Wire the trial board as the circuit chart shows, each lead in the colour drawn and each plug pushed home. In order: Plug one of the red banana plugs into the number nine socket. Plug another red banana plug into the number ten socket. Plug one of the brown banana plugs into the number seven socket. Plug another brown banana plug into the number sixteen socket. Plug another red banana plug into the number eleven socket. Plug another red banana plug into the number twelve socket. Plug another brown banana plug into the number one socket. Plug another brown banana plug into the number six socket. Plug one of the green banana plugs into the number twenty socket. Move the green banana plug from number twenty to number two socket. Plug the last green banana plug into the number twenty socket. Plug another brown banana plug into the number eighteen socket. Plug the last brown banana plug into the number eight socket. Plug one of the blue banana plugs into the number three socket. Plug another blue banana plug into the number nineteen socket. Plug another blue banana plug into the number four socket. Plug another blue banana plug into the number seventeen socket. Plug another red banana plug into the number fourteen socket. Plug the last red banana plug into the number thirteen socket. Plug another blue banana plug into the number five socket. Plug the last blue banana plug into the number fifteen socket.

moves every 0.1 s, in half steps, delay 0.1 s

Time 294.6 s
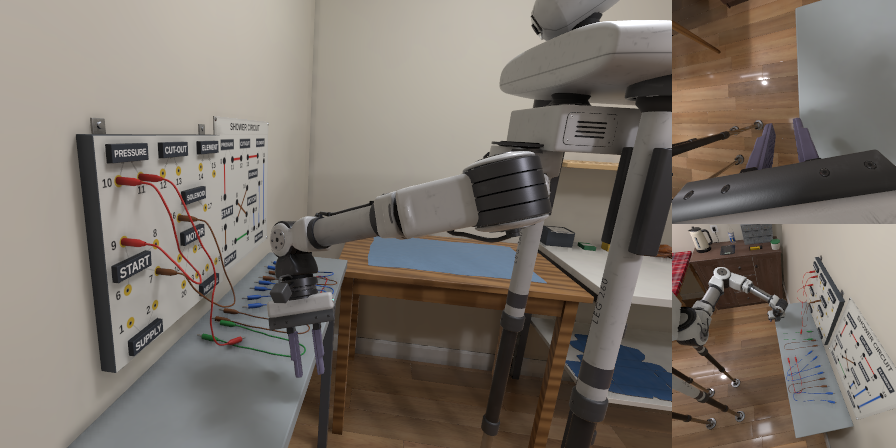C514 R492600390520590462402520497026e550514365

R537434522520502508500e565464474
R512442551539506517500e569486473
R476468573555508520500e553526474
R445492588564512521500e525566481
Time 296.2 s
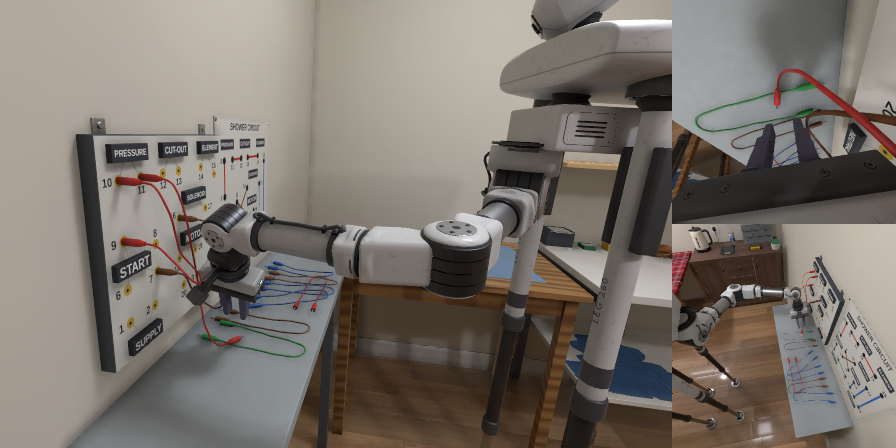C514 R451594428495590544403485519026e540538372

hold
R500500500
hold
hold
R499524503502496499494
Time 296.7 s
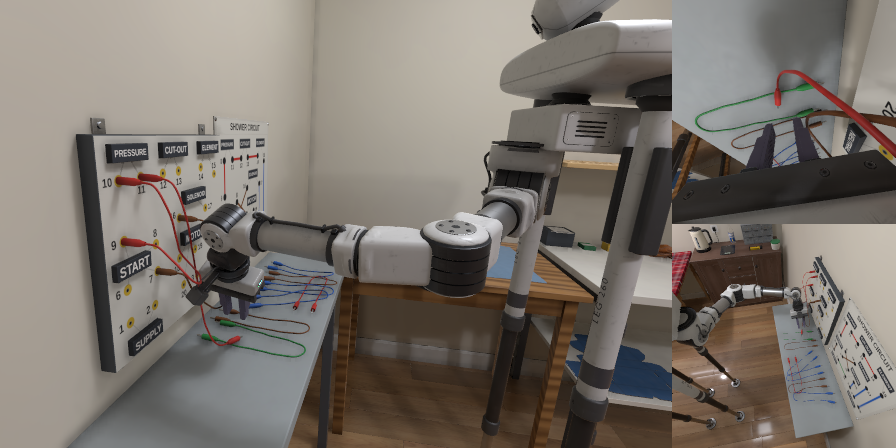C514 R451594428496590544403486520026e539538372

R497546503503492501500
R497554503503490501500
R499550503502492499500e503522503
R498544501
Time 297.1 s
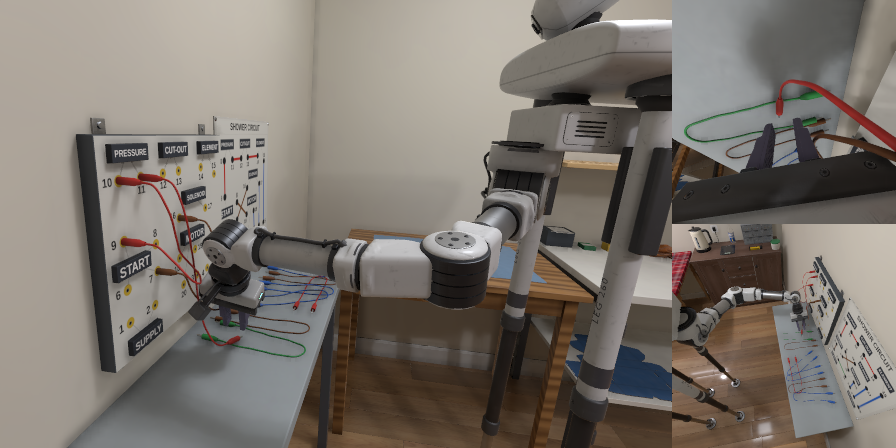C514 R451602428493589545402485515022e540543372

R498532501500498500500
R500518500
R500506500
hold
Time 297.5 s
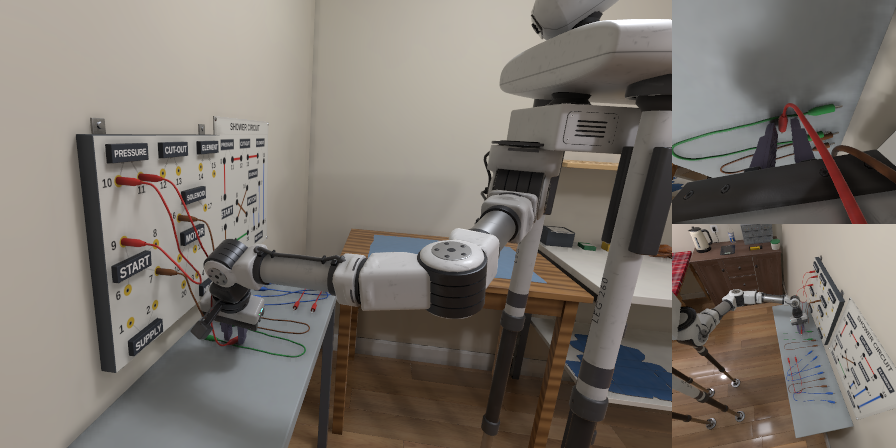C514 R450609429493589545402485513020e540546373

R500500500500500500480
hold
hold
hold
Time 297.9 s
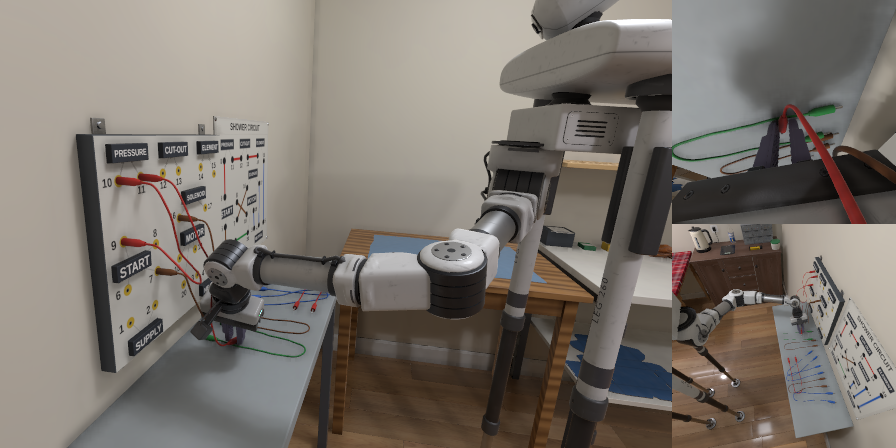C514 R450609429493589545402485513011e540546373

hold
hold
R499486492482498504500
R499470484464494506500
R498458480454492507500e482418497
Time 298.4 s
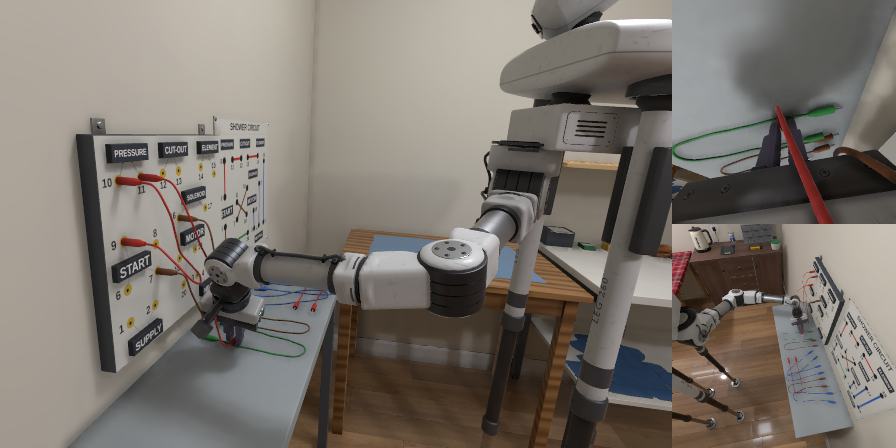C514 R450608428491591541402485513010e540544373

R498458480451492505500e473412509
R498462480456494506500
R499468484464496506500
R499480490480496502500
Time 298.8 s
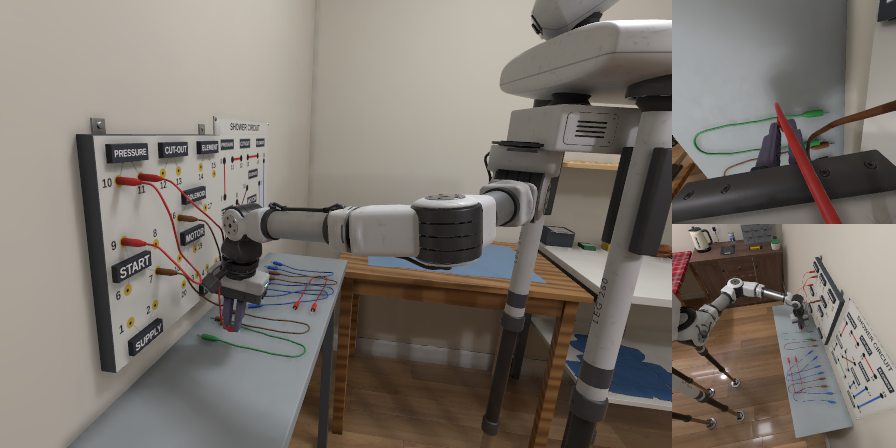C514 R450599423485599507402485513010e536527373

hold
R499500498497500499500
hold
hold
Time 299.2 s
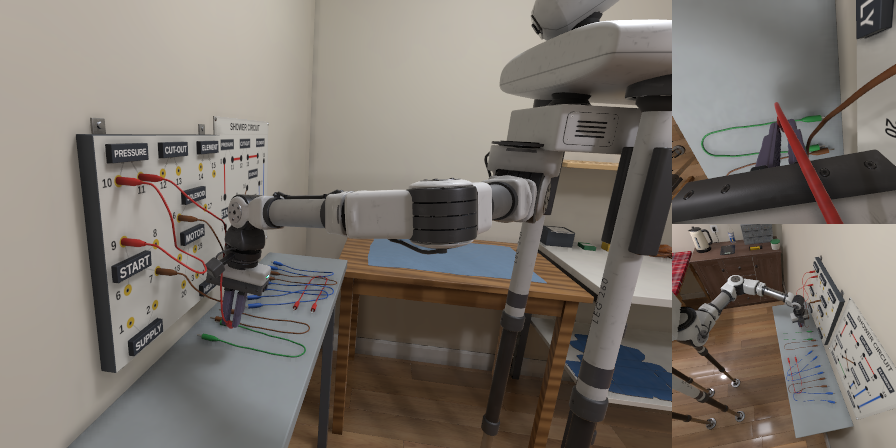C514 R450597422485599497402485513010e534523375

R501468502
R501434502e504466499
R500410500e508454498
R502404499502500499500e508450499
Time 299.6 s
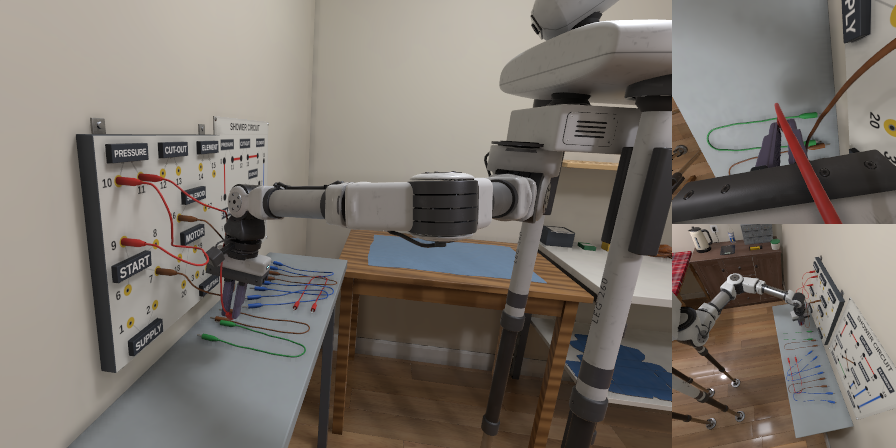C514 R449590422484599497402485513010e534519375

R506398500504496499500e509446501
R514398498506488498500
R530410490516468497500
R546430485526450496500
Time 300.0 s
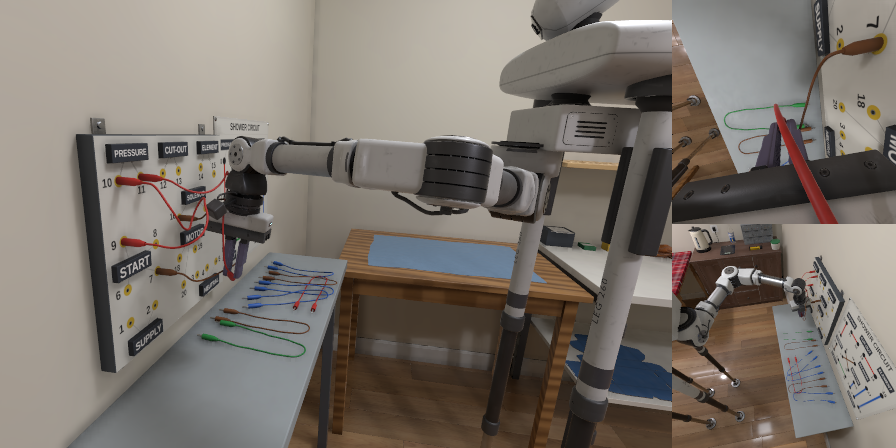C514 R451568421485599499401485508010e537509374

R553440481528440497500e561482461
R553440481529440499500e569480461
R551438481530440503500e581488457
R548440480530440507500e586492459
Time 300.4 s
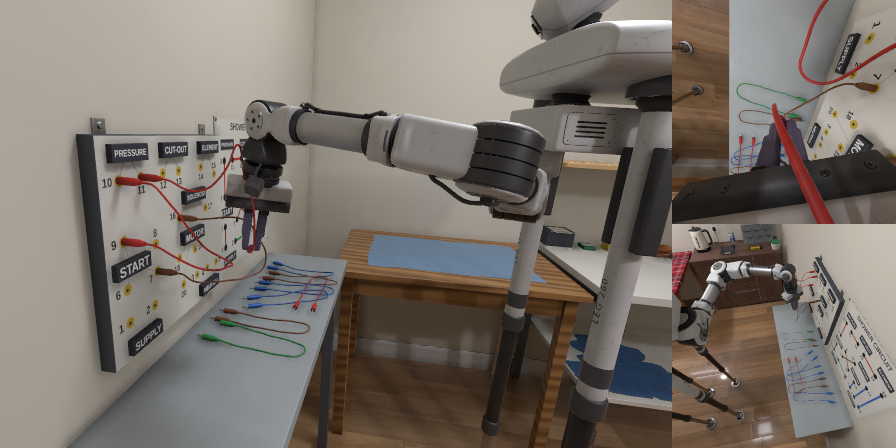C514 R461553418484598512407489465010e550504367

R548440478527438512500e593490463
R548438478526438515500e597488468
R547436476525438517500e599484476
R542438476523438520500e600480484
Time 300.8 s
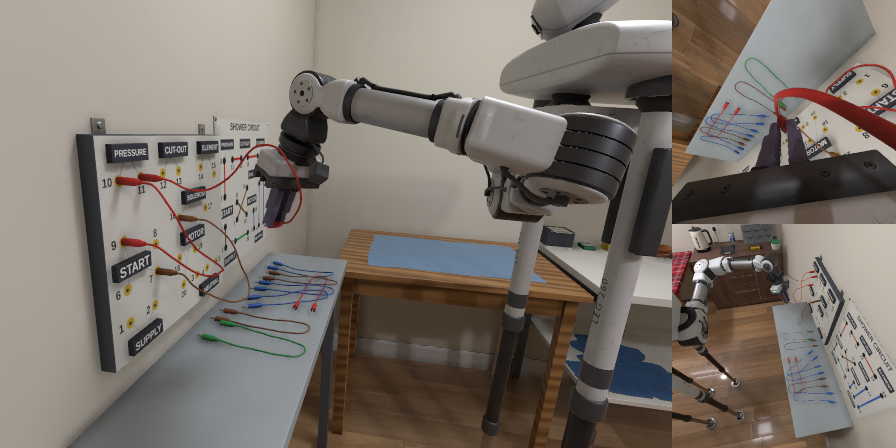C514 R472539413467592521434494425010e570502359

R536438476520438521500e595472494
R520440477516442522500e573466504
R465458490510458518500e504466511
R407476505505478509500e430476517
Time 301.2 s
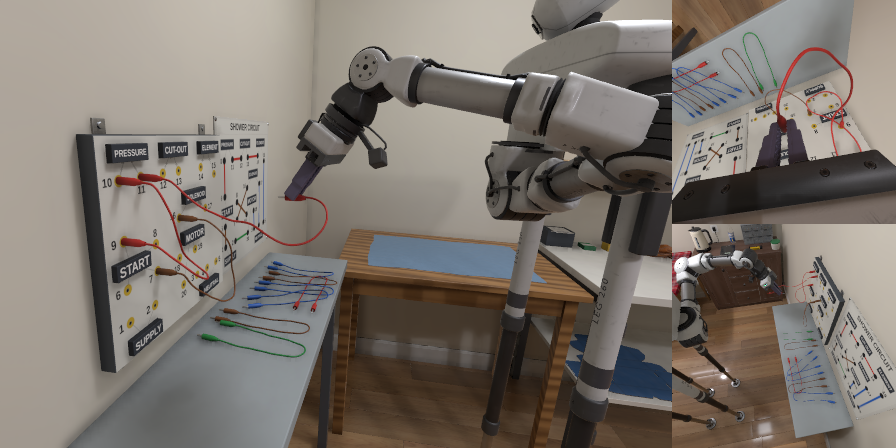C514 R479525407444582513476499403010e590496357

R378492515501490504500e384506517
R377496517e378520521
R379496516e387508533
R384498517e399502539
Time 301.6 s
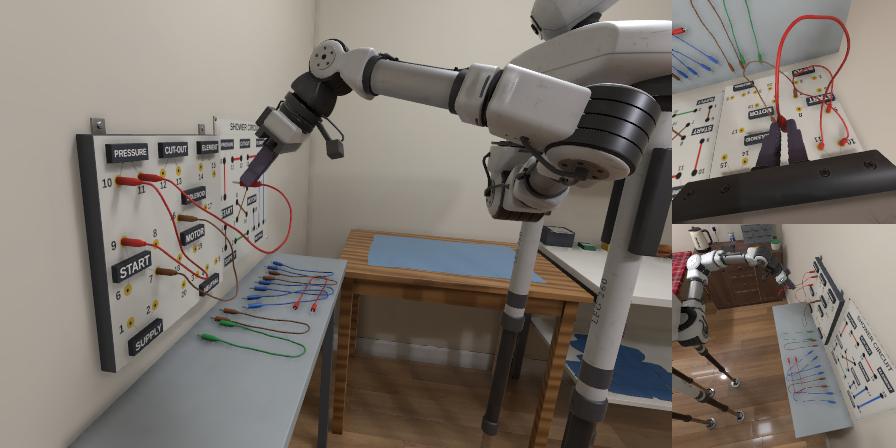C514 R457522410439579509486501401010e569495361

R406500514e419500537
R434502511e446502528
R464500506e471502516
R484500501
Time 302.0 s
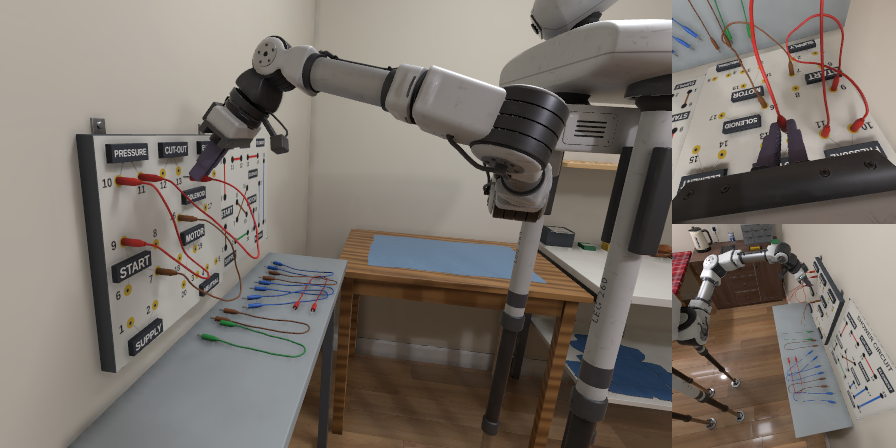C514 R436522412440579509486500401010e552495369

hold
hold
hold
hold
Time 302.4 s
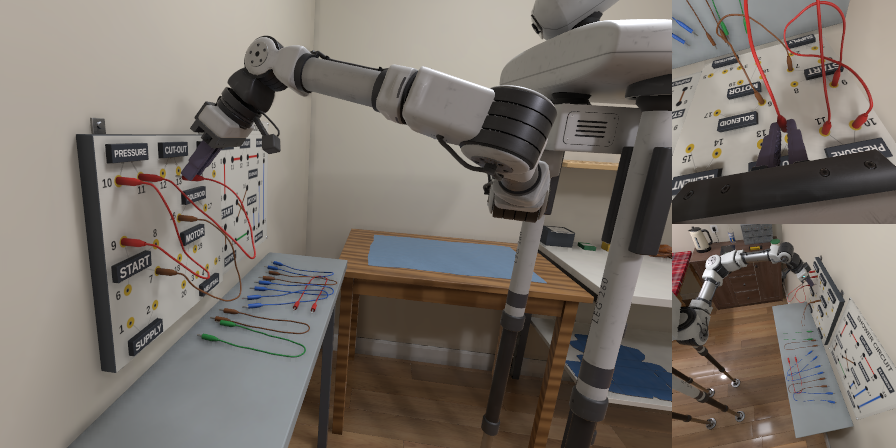C514 R434522412439579508486500401010e550495370

hold
R488494502
R478490503
R473494502
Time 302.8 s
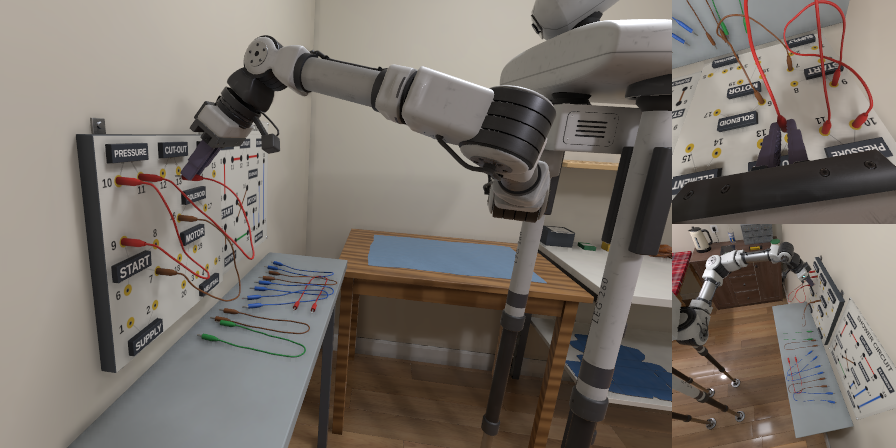C514 R433522413439579509486500401010e549495370

R475500502499500503500
R480506502
R486508502
R490502501
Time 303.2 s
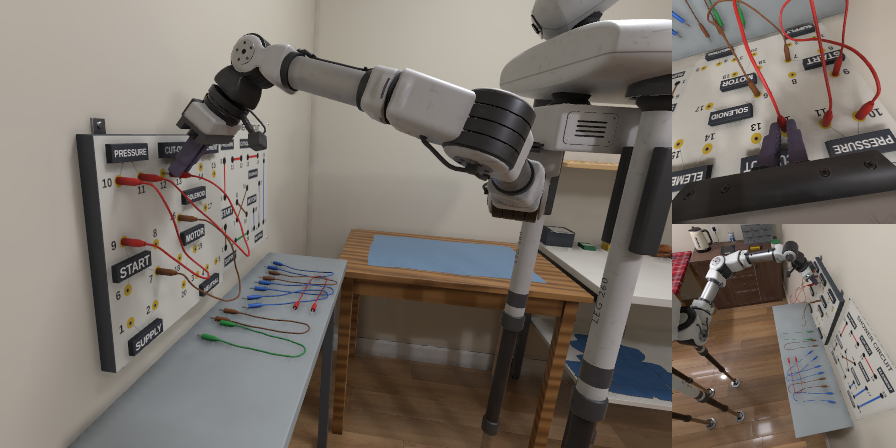C514 R428521413439579508486500401010e545496373

R490500503
R490498503
R490498503
hold
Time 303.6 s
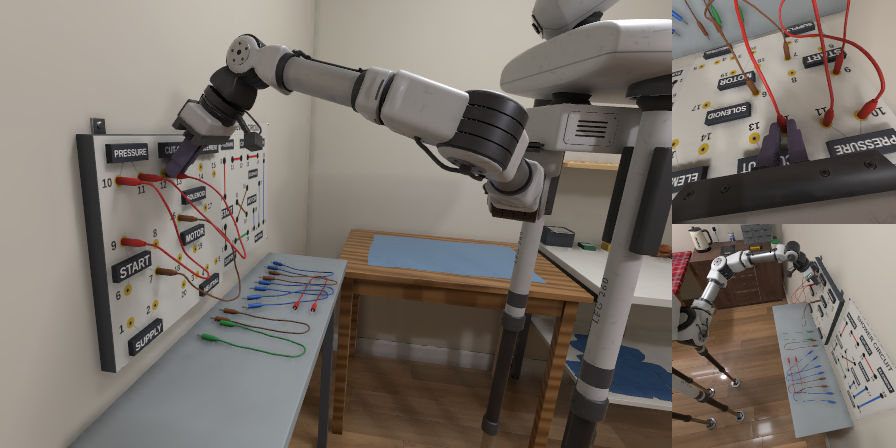C514 R427522413439579508486500401010e543496374

hold
R494500502501502502510
hold
R494500502501500502500
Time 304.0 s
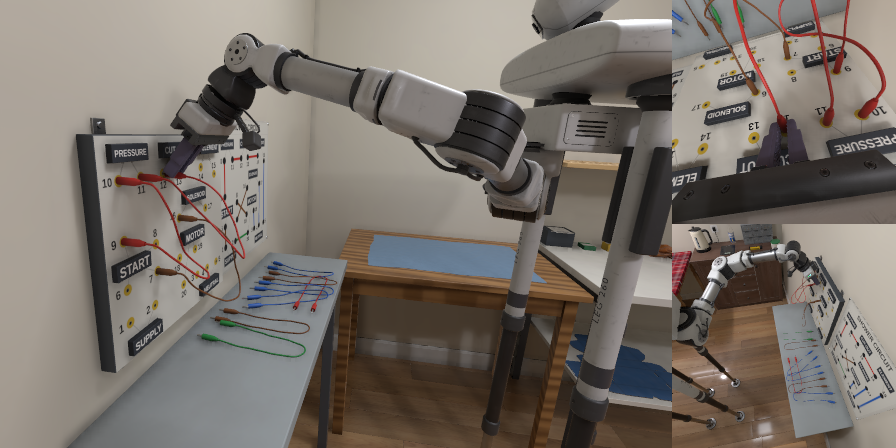C514 R426522413440579508486500401010e543496374

hold
hold
R502498499
hold
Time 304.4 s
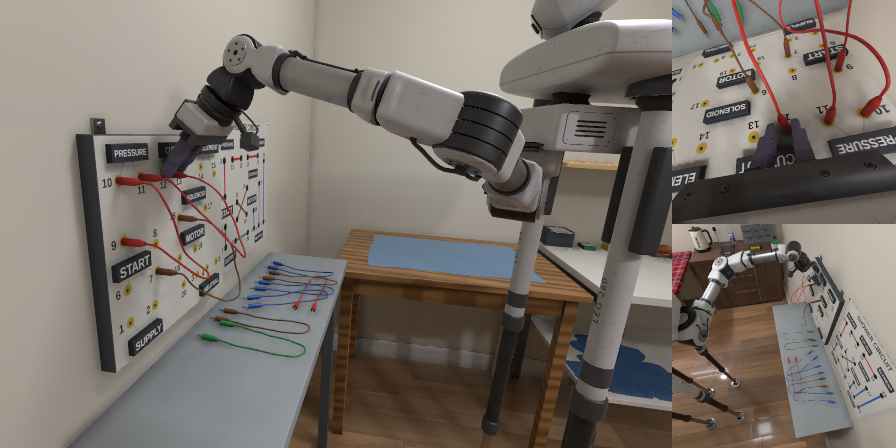C514 R426522414439579508486500401020e542497374

hold
hold
R508500499
R516500497500500500479e515492493
R512500498
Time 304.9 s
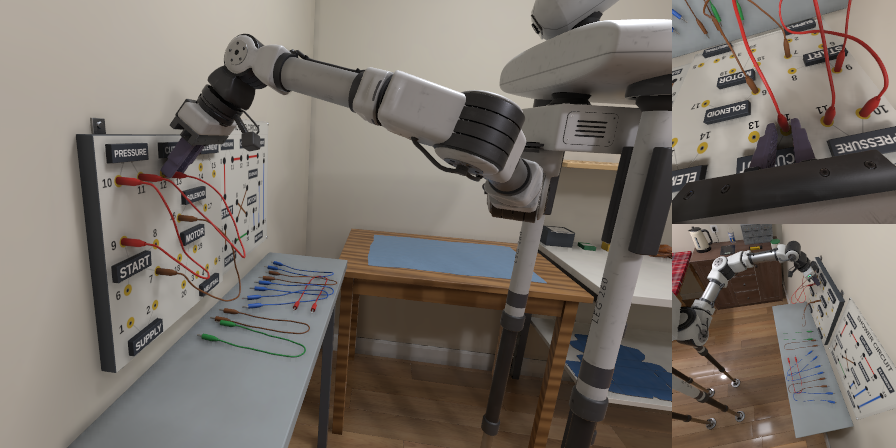C514 R426522414439579508486500401020e543497374

R504500499
hold
hold
hold
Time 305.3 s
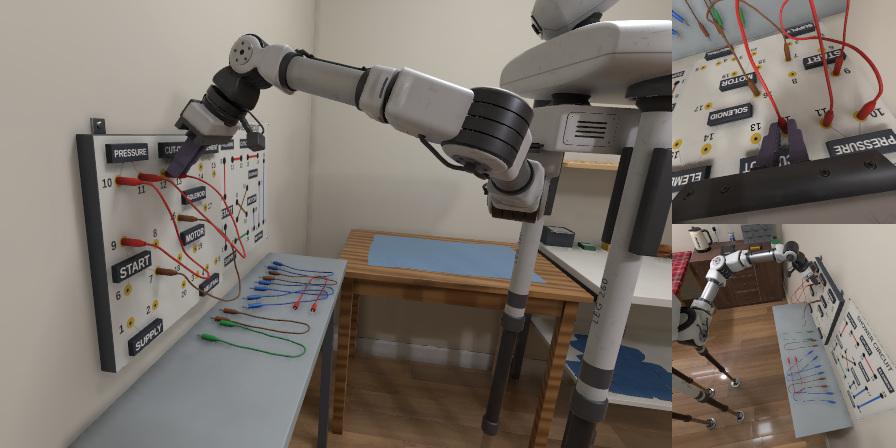C514 R428521413439579508486500401011e545496373

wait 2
R494500500
R488500502501500502500
R482502502502500506500
R478502503501500510500
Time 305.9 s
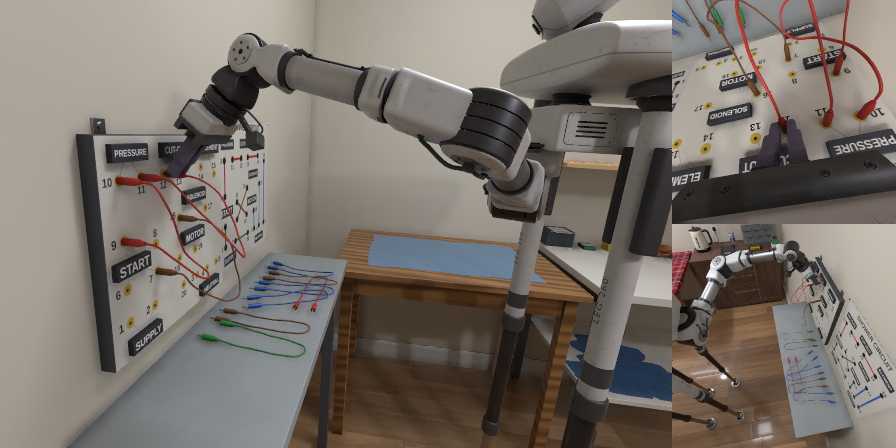C514 R428521413439579508486500401010e544496373

R476502504500500506500
R477502506500500500500
R480504504501500502500
R480504504501500508500
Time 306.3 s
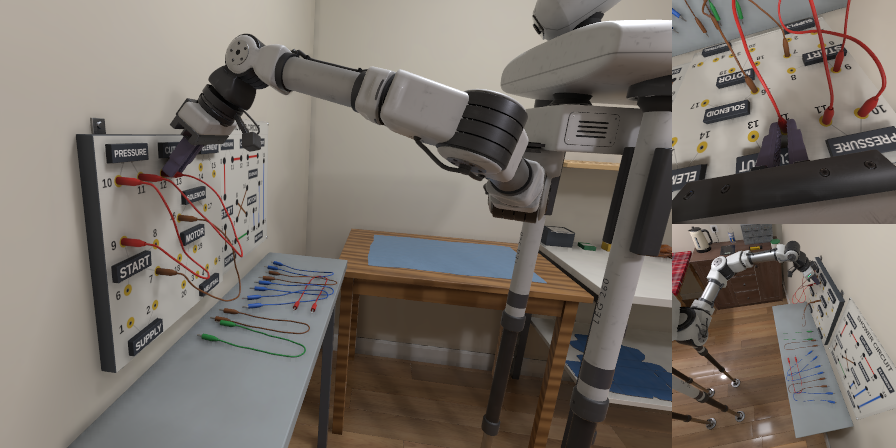C514 R426521413439579508486500401011e543496374

hold
hold
R488504502501500504500
R492504502501500502500
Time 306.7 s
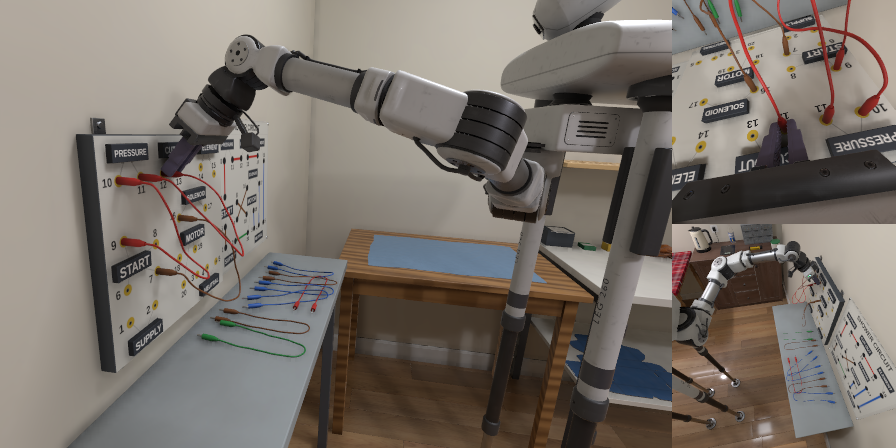C514 R425521413438578508486500401010e543497374

R499504503500500500500
R504504501499500498500
hold
hold
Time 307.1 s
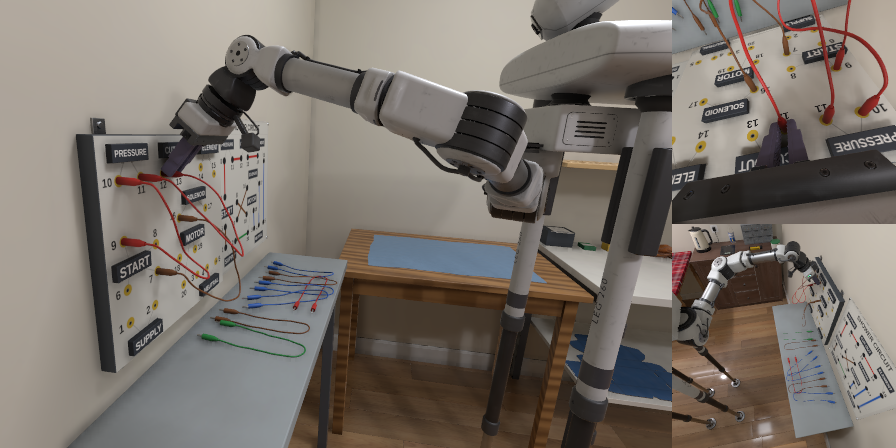C514 R426521413437578508486500401010e543497373

R504504501501502496515
hold
hold
hold
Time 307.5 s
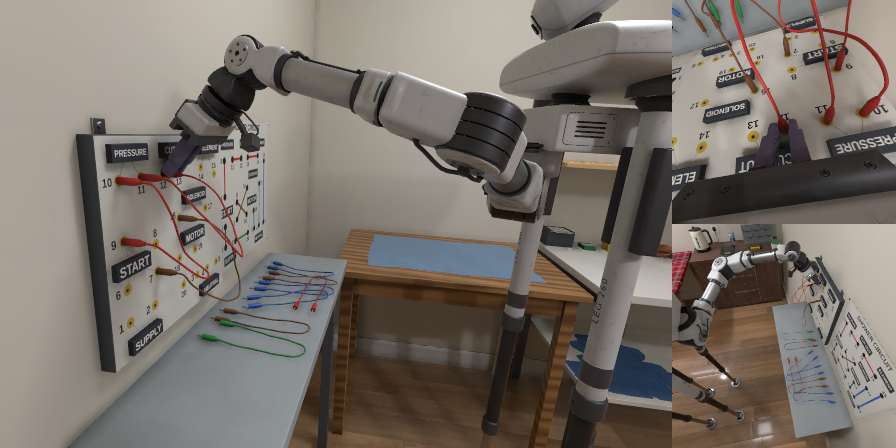C514 R426522413438578509486500401021e543497373

R504494501
R520476498e518478496
R545456496
R577454496e549490471
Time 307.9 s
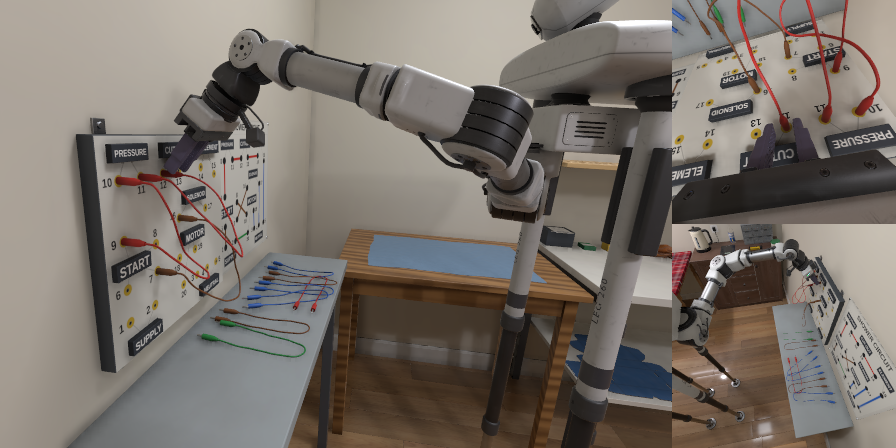C514 R429518413439579509486500401025e545495373

R593464507e553508464
R574480545499502498500e530498484
R544494591e492490509
R525504614499504498500e459500524
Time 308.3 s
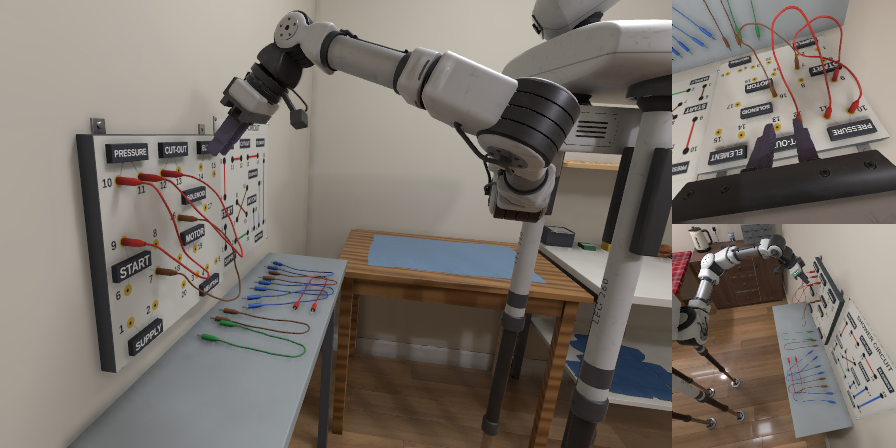C514 R446511419439579509485500401025e555493368

R519510616499504498500e449504529
R517530608501504497500e452500533
R511554597501504497500e459502528
R503580575499504498500e466518518
